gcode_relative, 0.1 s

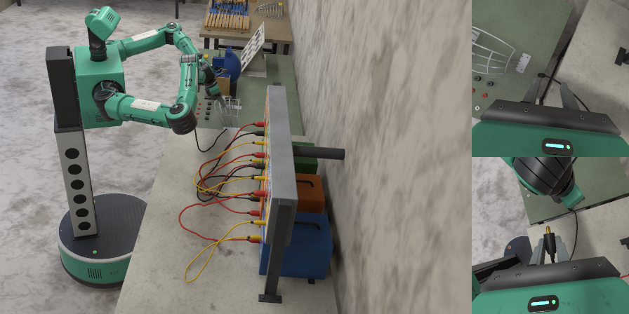R 473 -114 293, 23 45 -86, 89 -46 0, 21. L 643 -16 151, 49 -6 -87, -9 -100 2, 43. Base. Camera 25 -2019 1287, 28 77 -58, 95 -29 7

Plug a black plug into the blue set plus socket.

T1 G91 G1 X-11.1 Y3.4 Z12.4 A0.0 B-0.1 C-4.3 S0.0
T2 G91 G1 X0.0 Y-1.3 Z0.2
